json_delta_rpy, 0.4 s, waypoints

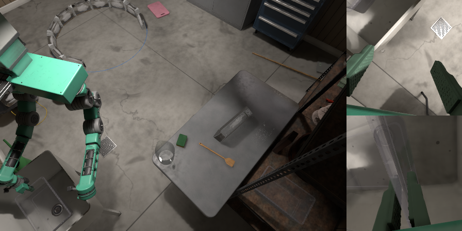R 502 -111 807, 10 18 -98, -46 -86 -21, 11. L 398 318 979, -2 -44 -90, -100 -1 3, 90. Base. Camera 405 899 2233, -44 -15 -88, -28 96 -2

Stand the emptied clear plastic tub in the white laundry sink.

{"right": {"position": {"x": 0.3, "y": -0.9, "z": -122.2}, "rotation": {"roll": 0.4, "pitch": -0.5, "yaw": 0.1}, "grip": 0.00}, "base": {"forward": 0.0, "left": 0.1, "turn_left": 0.0}}
